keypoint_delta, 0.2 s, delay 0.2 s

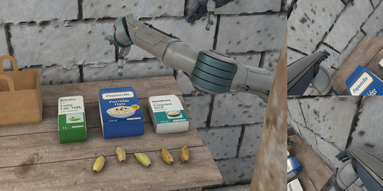R 219 568 1326, -39 85 -36, -55 10 83, 93, tips 15 -10 122, 21 103 119, 4 105 123, -13 105 119, -28 101 98. L -71 641 1145, -23 97 8, 9 11 -99, 93, tips 15 37 105, 21 -130 99, 4 -132 103, -13 -132 100, -32 -124 76. Camera 1646, 1 56 83, 100 -2 0

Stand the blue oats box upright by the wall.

R500500500 L498502498499497491497504492t500500500i500500500m500501500r500501500l500501501
